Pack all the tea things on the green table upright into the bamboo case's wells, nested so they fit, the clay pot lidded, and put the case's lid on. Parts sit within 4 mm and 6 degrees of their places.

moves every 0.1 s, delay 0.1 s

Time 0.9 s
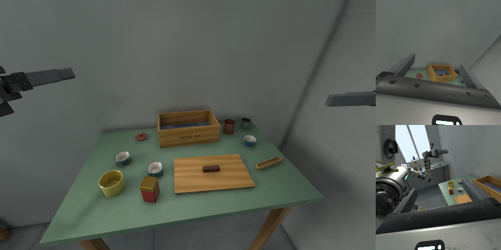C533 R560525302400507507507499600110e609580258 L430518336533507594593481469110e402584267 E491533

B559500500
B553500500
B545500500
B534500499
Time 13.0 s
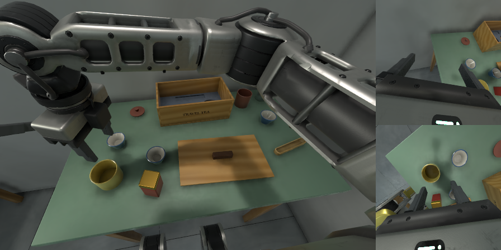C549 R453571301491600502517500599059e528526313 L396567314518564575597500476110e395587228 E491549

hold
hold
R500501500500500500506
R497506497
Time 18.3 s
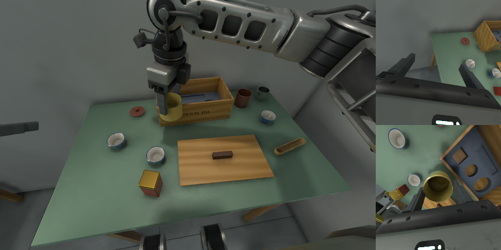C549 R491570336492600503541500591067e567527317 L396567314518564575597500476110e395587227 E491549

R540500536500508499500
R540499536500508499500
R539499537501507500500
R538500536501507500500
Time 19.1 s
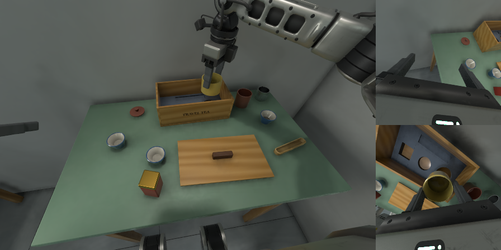C549 R522572363492600505558500582067e580529313 L396567314518564575597500476110e395587227 E491549

R502535502500501499500
R500532500
R499523500
R500513500
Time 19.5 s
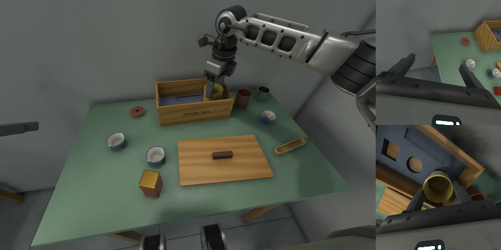C549 R523586364493600505558500581067e580535313 L396567314518564574597500476110e395587227 E491549

R500506500
hold
hold
hold
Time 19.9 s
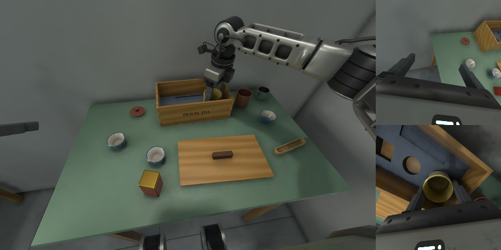C549 R523589364493600505558500581067e580536313 L396567314518564574597500476110e395587227 E491549

R500500499
R500503499
R500505499500500501500
R500505500
R500505500
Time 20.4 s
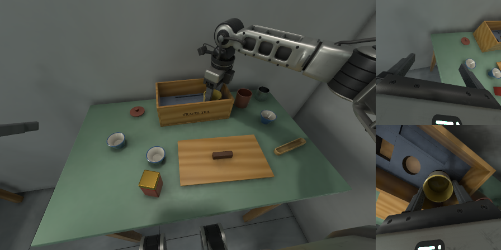C549 R523591364492600505558500581067e580537313 L396567314518564574597500476110e395587228 E491549

R500505500
R500505500
R500505500
R500506500
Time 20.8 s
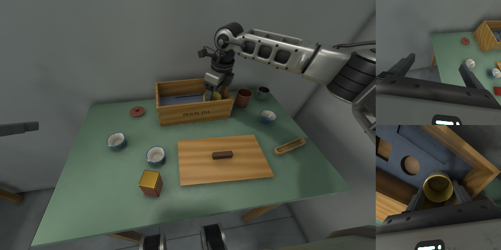C549 R523593364493600505558500581067e580538313 L396567314518564574597500476110e395587227 E491549

R500506500
R500505500
R500503500
R500502500
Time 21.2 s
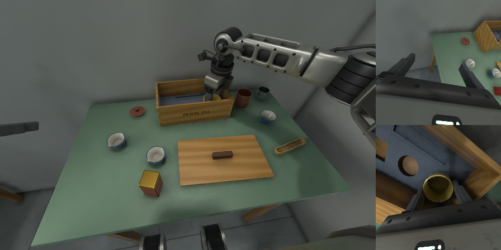C549 R523595364492600505558500581067e580539313 L396567314518564574597500476110e395587227 E491549

hold
hold
hold
R500500500500500500510
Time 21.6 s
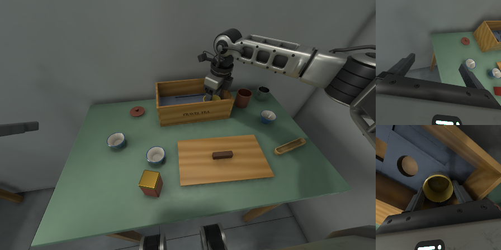C549 R523596364493600505558500581067e580539313 L396567314518564574597500476110e395587227 E491549

R500500500500500500508
hold
hold
R500495499
R500487500
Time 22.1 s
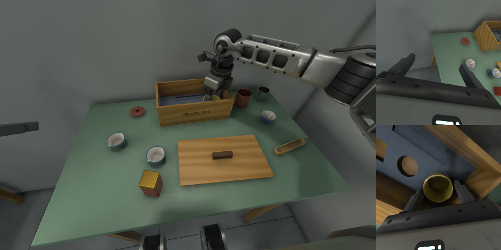C549 R523595364493600505558500581075e580539313 L396567314518564575597500476110e395587228 E491549

R502476501501501500500
R504466501502503501500
R508466502504506503500
R513473504507509505500
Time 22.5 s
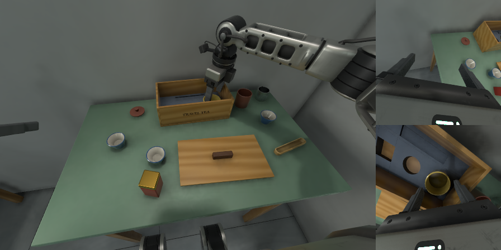C549 R525582365491599509562499578075e583534312 L396567314518564575597500476110e395587227 E491549

R517483506510512506503
R518491507510513506500
R519497507510513506500
R519499507510513506500
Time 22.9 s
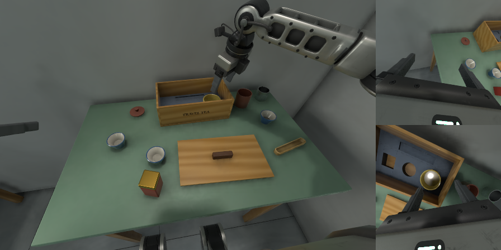C549 R531577367486596523574495567078e594533306 L396567314518564575597500476110e395587228 E491549

R519499506511513507500
R519499507511513507500
R520499507510513506503
R520498507510513506500
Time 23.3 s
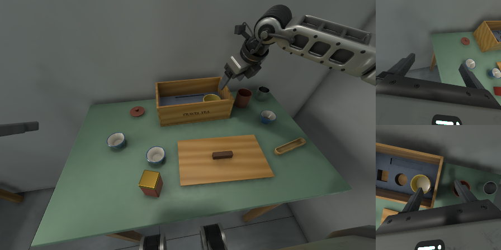C549 R540577370483590541586493550078e604535299 L396567314518564575597500476110e395587228 E491549

R520498506511513506500
R520499506511513506500
R520499506510513507500
R520499507510513507500
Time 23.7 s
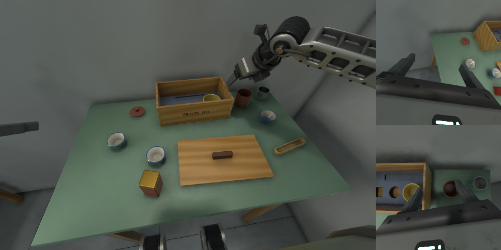C549 R548576373485580558595495531081e611537291 L396567314518564575597500476110e395587228 E491549

R518503506509512505500
R514509504507509504500
R509513502505505503500
R504512501502502501500
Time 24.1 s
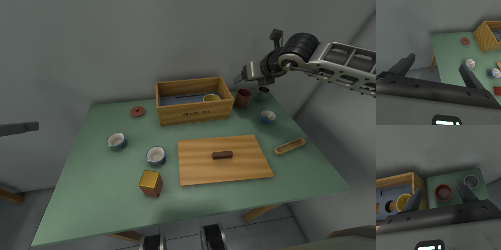C549 R555579375489571569599500516081e614539287 L396567314518564575597500476110e395587228 E491549

R501508500
R500504500
hold
R500501500
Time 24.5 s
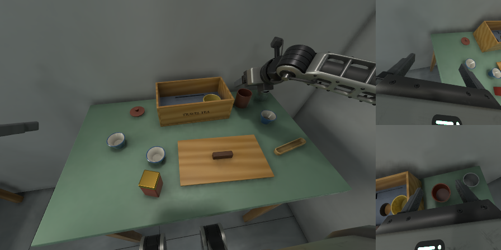C549 R556582375490571570599500515081e614540287 L396567314518564575597500476110e395587227 E491549

hold
hold
hold
R500508500
R500517500
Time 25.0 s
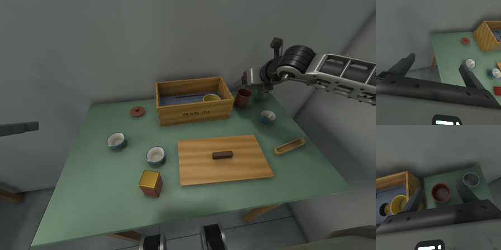C549 R556584375490571570599500515081e614540287 L396567314518564575597500476110e395587228 E491549

R501521499
R501519500
R500515500
R500510500
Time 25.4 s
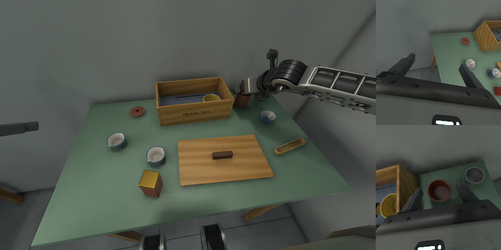C549 R556591375490571570599500515081e613543286 L396567314518564574597500476110e395587228 E491549

R500504500
hold
hold
R500500500500500500468
hold
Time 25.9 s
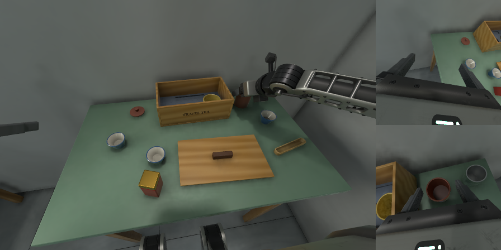C549 R556592375490571570599500515074e613544286 L396567314518564575597500476110e395587228 E491549

hold
hold
hold
hold
R500491500
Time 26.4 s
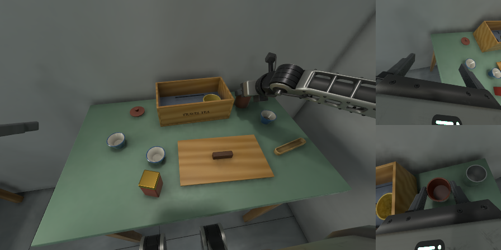C549 R556592375490571570599500515057e613544286 L396567314518564575597500476110e395587228 E491549

R500480500e502490500
R499466500e502485501
R498457499
R491452498
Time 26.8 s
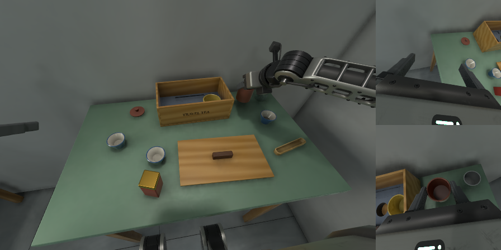C549 R556579374490571570599500515057e614539287 L396567314518564574597500476110e395587227 E491549

R482454495
R469465492
R458478489500499500500
R452490487
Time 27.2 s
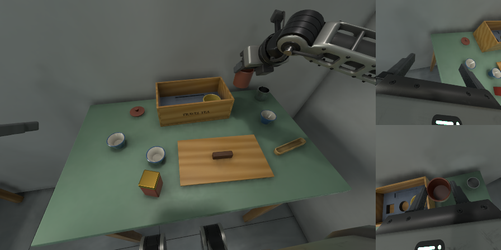C549 R541563371489571570599500515057e609536294 L396567314518564574597500477110e395587228 E491549

R451499487e473500526
R457511489e475502522
R466520491e479508516
R479525494500499500500
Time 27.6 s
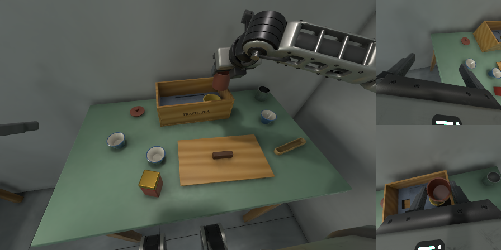C549 R525567366489571570599500515057e598537303 L396567314518564574597500477110e395587228 E491549

R489525497
R496520499
R499513499
R500506500
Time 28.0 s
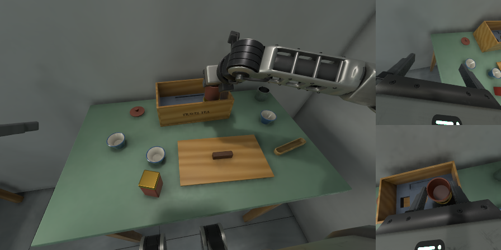C549 R522576366489571570599500516057e596541304 L396567314518564575597500476110e395587227 E491549

hold
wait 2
R501501500
R501503499
R501505499
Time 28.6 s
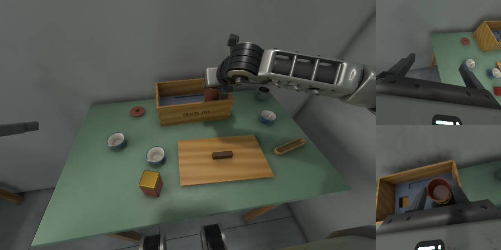C549 R523577366489571570599500516057e597542303 L396567314518564574597500476110e395587228 E491549

R501505500
R501505500
R500506500
R500506500
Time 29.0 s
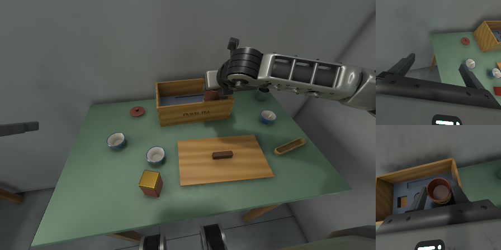C549 R523580366489571570599500516057e597543303 L396567314518564575597500476110e395587227 E491549

R500506500
R500505500
R500505500
R500505499
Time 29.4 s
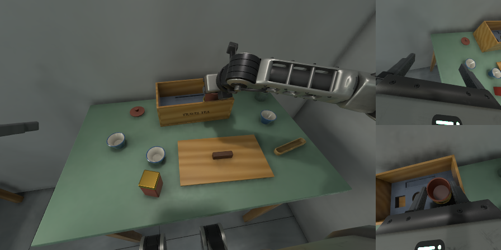C549 R523582366489571570599500516057e597544303 L396567314518564574597500476110e395587228 E491549

R500506499
R500506500
R500505500
R499505500
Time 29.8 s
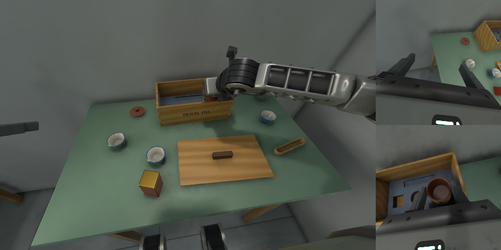C549 R523584366489571570599500516057e597545303 L396567314518564574597500476110e395587228 E491549

R499505500
R500505500
R500505500
R500506500
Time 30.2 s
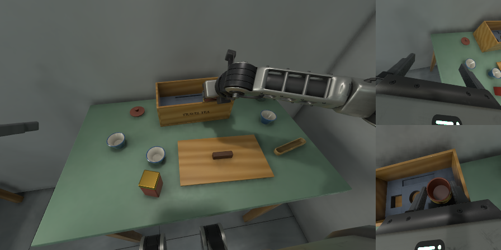C549 R523587365489571570599500516057e597546302 L396567314518564575597500476110e395587227 E491549

R500506500
R500505500
R500503500
R500502500
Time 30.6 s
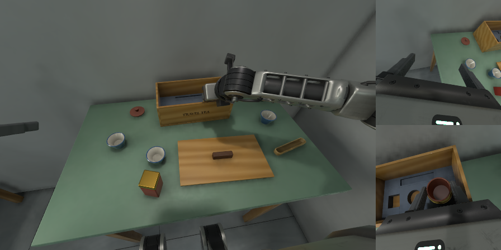C549 R523589366489571570599500516057e596547302 L396567314518564574597500476110e395587227 E491549

hold
hold
hold
R500500500500500501510
R500500500500500501508
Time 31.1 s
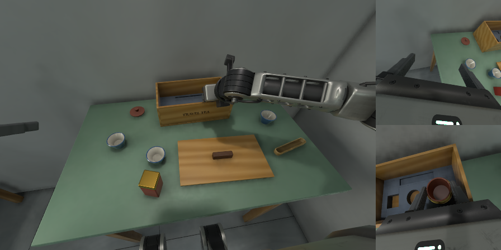C549 R523589366489571570599500516057e597548302 L396567314518564574597500476110e395587228 E491549

hold
hold
R500495500
R500486500
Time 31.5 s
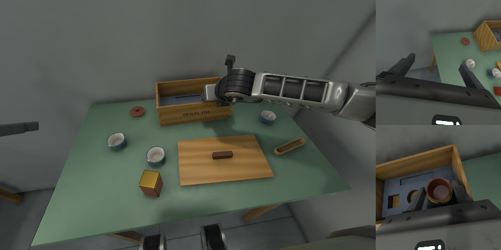C549 R523589366488571570599500516065e597547302 L396567314518564575597500476110e395587228 E491549

R502476500500499499500e502485502
R506468502498497498500
R512470504496493496492
R518479506494488494500
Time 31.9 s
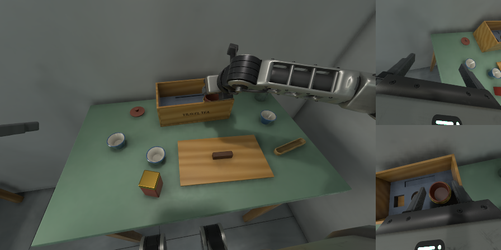C549 R524578366487572568598499520063e599540302 L396567314518564575597500476110e395587227 E491549

R522489508493485493495
R523496508493485493500
R523501508493485492494
R524502508493484492500
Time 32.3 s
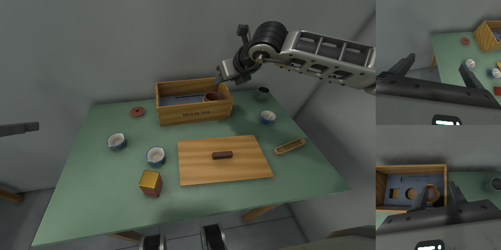C549 R534575369482580557591492540046e604536298 L396567314518564575597500476110e395587227 E491549

R525501508493484492495
R525501508493484492500
R524502507493484492494
R524502507493484492500
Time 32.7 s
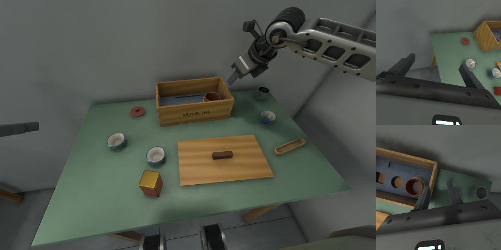C549 R544575373480588543578488561035e605534297 L396567314518564575597500476110e395587227 E491549

R524501508493485492495
R525501508493485492500
R525501508493484492494
R525501507493484492500
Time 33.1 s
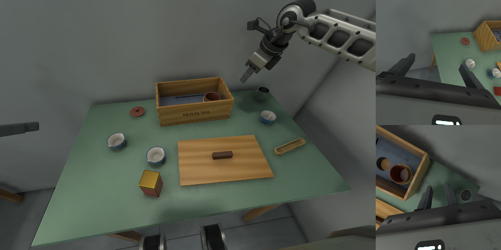C549 R555576376482594529560487579024e603533300 L396567314518564575597500476110e395587227 E491549

R525501507493484492494
R526501508493485492500
R526500508493485491495
R526500508493484491500
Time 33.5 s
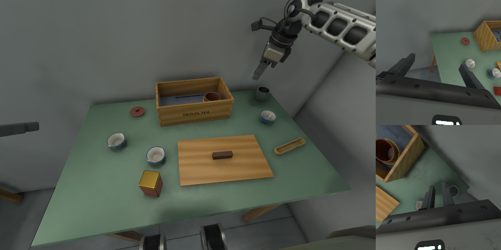C549 R566576379488598515539491591013e597531304 L396567314518564575597500476110e395587227 E491549

R526503508493484492496
R526509508493485492500
R521516506494488493500
R513521504497492496500
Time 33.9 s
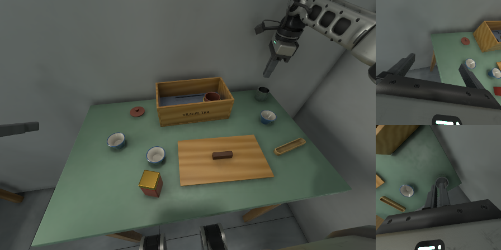C549 R577578382497600502517498599008e587530310 L396567314518564575597500477110e395587227 E491549

R507521502499496498500
R503516501
R501510501
hold
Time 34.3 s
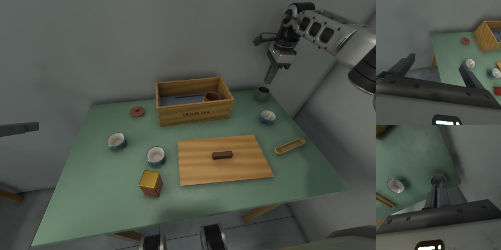C549 R579586383500600500511500599008e585533311 L396567314518564574597500476110e395587227 E491549

R500501500500500500500
hold
hold
R500506500
R501512500
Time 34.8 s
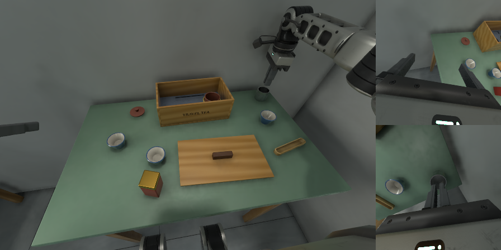C549 R580587383500600500512500599008e585533311 L396567314518564575597500476110e395587227 E491549

R501516500
R501518499
R500516500
R501514500
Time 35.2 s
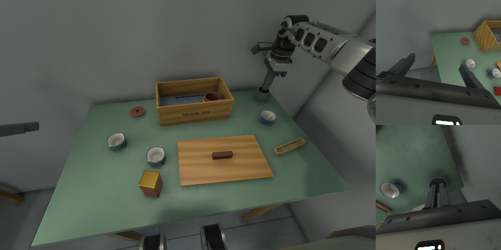C549 R580595383500600500512500599008e585536311 L396567314518564575597500476110e395587227 E491549

R500509500
R500506500500500500515
hold
hold
